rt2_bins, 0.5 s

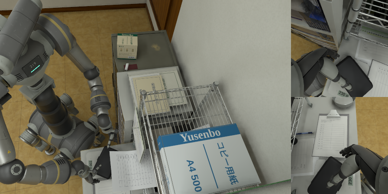R 520 -134 848, 19 70 -69, 31 -71 -63, 81, tips 13 -11 103, 17 89 104, 3 89 106, -10 90 102, -24 88 86. L 474 46 853, 38 -62 -69, 2 -74 68, 81, tips 13 11 103, 18 -87 105, 4 -89 105, -11 -90 102, -24 -88 86. Camera 761 -248 2171, -20 45 -87, 83 55 10

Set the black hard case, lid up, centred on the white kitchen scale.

0 132 111 158 129 128 111 0 128 128 128 128 128 128 128 128 128 128 128 128 128 128 128 120 131 163 128 129 122 0 128 128 128 128 128 128 128 128 128 128 128 128 128 128 128
